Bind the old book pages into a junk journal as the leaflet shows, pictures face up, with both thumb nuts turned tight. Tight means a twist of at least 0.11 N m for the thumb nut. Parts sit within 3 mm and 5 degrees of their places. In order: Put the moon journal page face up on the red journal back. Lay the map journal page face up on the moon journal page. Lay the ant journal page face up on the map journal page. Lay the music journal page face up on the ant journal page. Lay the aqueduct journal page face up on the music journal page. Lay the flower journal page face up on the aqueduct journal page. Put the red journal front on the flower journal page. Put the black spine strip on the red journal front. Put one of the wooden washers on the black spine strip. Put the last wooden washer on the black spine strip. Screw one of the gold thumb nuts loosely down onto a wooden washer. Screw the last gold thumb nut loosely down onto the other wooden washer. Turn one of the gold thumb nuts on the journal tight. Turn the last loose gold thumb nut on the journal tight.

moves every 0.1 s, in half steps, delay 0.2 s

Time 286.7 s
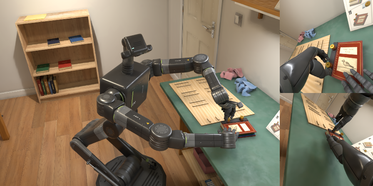C531 R598739504510597521537477590030t555604574i527644597m504654601r482645597l460623585e511687467 L611722543500600500435500424028t515475625i524432625m506432625r490460566l478461559e580663599

Rm500480517
hold
Rm500479517
Rm500478518 L499500503t500496500i500503500m500503500e498492497
Lt500494500i500504500m500505500e498490497
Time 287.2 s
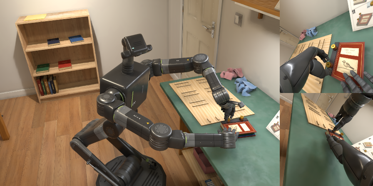C531 R598739504510597521537477590030t555604574i527644597m504654601r482645597l460623585e511687467 L611722543500600500436500423028t515475625i524432625m506432625r490460566l478461559e580663599

Rm501477519 Lt500494500i500504500
Lt500499499i500504500m500505500
Rm501477519 Li500504500m500505500
L501500502i500504500m500505500
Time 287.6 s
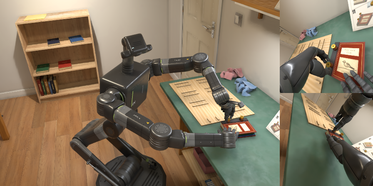C531 R598739504510597521537477590030t555604574i527644597m504653601r482645597l460623585e512686468 L611722543500600500436500423021t515471625i524436625m506436625r490460566l478461559e579661599

Li500505500m500505500
Lt500501500i500505500m500505500
Rm501477520 Li500505500m500501500
Lt501492499i499503499m500503499r500500499
Lt502479494i498508497m499508496r500500497l501500498
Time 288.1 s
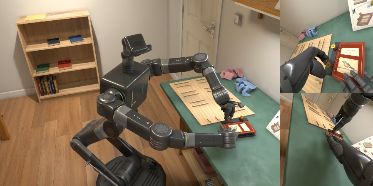C531 R598739504510597521537477590030t555604574i527644597m504653602r482645597l460623585e512686468 L611722543500600500436500423016t515473624i524442626m506443626r490460566l478461559e579661599

L499500498500508500500t503470489i497512494m499513493
L500498500500516500500t502477492i498511495m499510494r500500497l501500497
L501498502500524500500t502477492i497513495m500511495r500500497
L500498500500530500500t503474491i497515495m500511495l501500497
L502498499500532500500t504472489i496517494m499512495r500500497
